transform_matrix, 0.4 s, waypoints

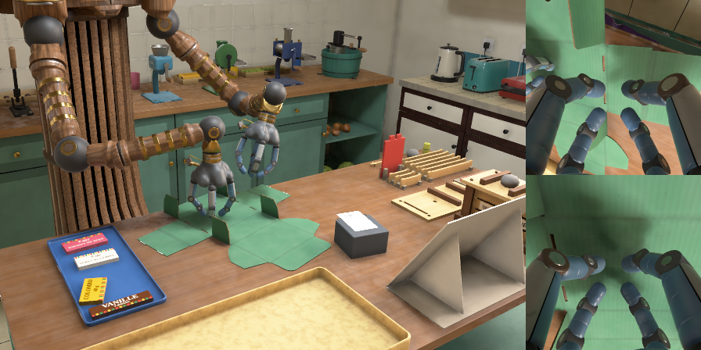R 642 -25 29, -1 0 -100, 70 71 -1, 36, tips 0 -28 179, 27 0 179, 0 27 179, -28 0 179. L 623 184 103, 0 -38 -93, -71 65 -26, 36, tips 0 28 179, 28 0 179, 0 -28 178, -28 0 179. Base. Camera 1764 -1062 807, -61 69 -39, 75 67 2
right matrix: -0.714 0.700 -0.008 0.642 0.700 0.714 -0.002 -0.025 0.004 -0.006 -1.000 0.029; gripper: 0.036; thumb: 0.000 -0.028 0.179; index: 0.027 0.000 0.179; middle: 0.000 0.027 0.179; ring: -0.028 0.000 0.179
left matrix: -0.702 -0.713 -0.004 0.623 -0.659 0.650 -0.378 0.184 0.272 -0.263 -0.926 0.103; gripper: 0.036; thumb: 0.000 0.028 0.179; index: 0.028 0.000 0.179; middle: 0.000 -0.028 0.178; ring: -0.028 0.000 0.179
base: 0.000 0.000 0.000

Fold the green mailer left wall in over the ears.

right matrix: -0.714 0.700 0.001 0.642 0.700 0.714 0.002 -0.026 0.000 0.002 -1.000 0.008; index: 0.028 0.000 0.179; middle: 0.000 0.028 0.179; ring: -0.027 0.000 0.179
left matrix: -0.699 -0.715 0.002 0.640 -0.683 0.668 -0.296 0.273 0.210 -0.208 -0.955 0.065; index: 0.028 0.000 0.178
